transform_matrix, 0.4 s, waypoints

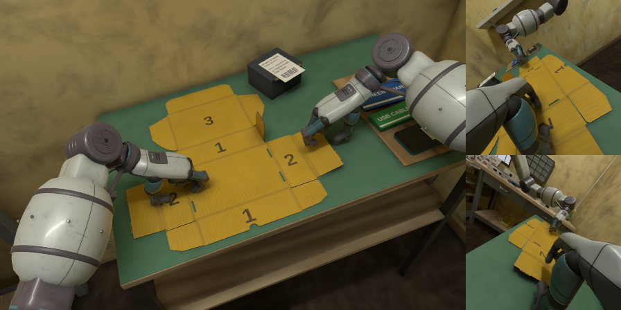R 746 -125 23, -3 22 -97, -12 97 23, 29, tips 24 24 133, 24 92 135, 8 55 93. L 699 247 2, 1 -3 -100, -13 99 -3, 29, tips 24 -24 133, 24 -93 135, 8 -54 93. Base. Camera 197 147 710, 64 -5 -77, -20 -97 -10
right matrix: -0.992 -0.122 -0.033 0.746 -0.126 0.966 0.225 -0.125 0.004 0.227 -0.974 0.023; gripper: 0.029; thumb: 0.024 0.024 0.133; index: 0.024 0.092 0.135; middle: 0.008 0.055 0.093
left matrix: -0.992 -0.128 0.012 0.699 -0.128 0.991 -0.027 0.247 -0.009 -0.028 -1.000 0.002; gripper: 0.029; thumb: 0.024 -0.024 0.133; index: 0.024 -0.093 0.135; middle: 0.008 -0.054 0.093
base: 0.000 0.000 0.000

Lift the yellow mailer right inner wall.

right matrix: -0.992 -0.125 -0.018 0.748 -0.126 0.988 0.092 -0.126 0.007 0.094 -0.996 0.001; middle: 0.008 0.055 0.092
left matrix: -0.992 -0.129 0.005 0.699 -0.129 0.991 -0.024 0.249 -0.002 -0.024 -1.000 -0.019; gripper: 0.028; thumb: 0.026 -0.024 0.135; index: 0.024 -0.090 0.137
